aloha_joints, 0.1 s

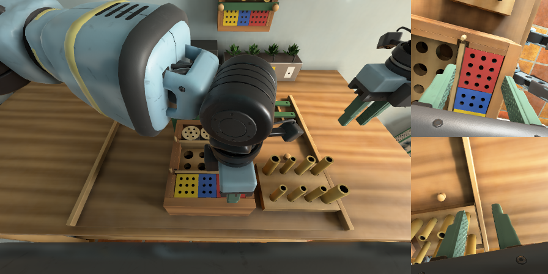R joints 132 65 -88 113 100 -100 46, 453 -337 164, 0 0 -100, 5 -100 0, 33. L joints 134 7 -94 116 102 -78 17, 328 -52 115, 0 -8 -100, -100 0 0, 61. Torso joints 383. Base. Head 0 53. Camera 197 -1 438, 60 0 -80, 0 -100 0
[2.334, 0.127, -1.636, 2.023, 1.772, -1.358, 0.300, 0.55, 2.298, 1.140, -1.542, 1.964, 1.752, -1.747, 0.796, 0.30, 0.383, 0.000, 0.000, 0.000, 0.000, 0.924]

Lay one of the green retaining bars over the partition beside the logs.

[2.385, 0.199, -1.576, 2.039, 1.848, -1.412, 0.333, 0.55, 2.257, 1.058, -1.536, 1.896, 1.724, -1.724, 0.588, 0.30, 0.383, 0.000, 0.000, 0.000, -0.001, 0.924]
